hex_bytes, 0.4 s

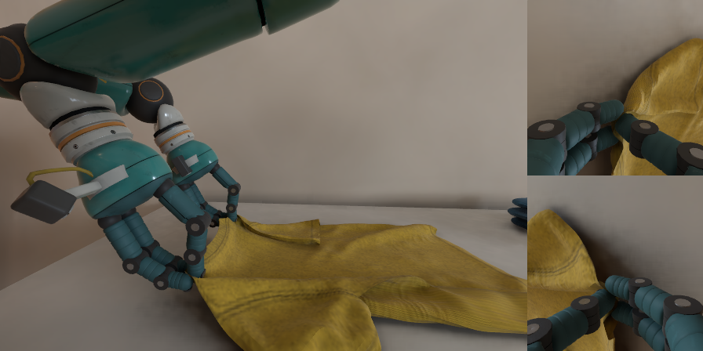R -83 135 212, 51 86 0, -86 50 9, 0, tips 0 -9 144, 12 1 146, -12 3 146. L -67 132 372, 51 86 5, 86 -50 -9, 0, tips 0 8 145, 12 -1 146, -12 -3 146. Base. Head 6 9. Camera 978, 0 15 99, 100 0 0

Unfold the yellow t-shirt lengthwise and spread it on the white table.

7F890A845805865806FFF8008008008008008008008008007F96F183D8127A57FCFF8800800800800800800800800800800800800800800
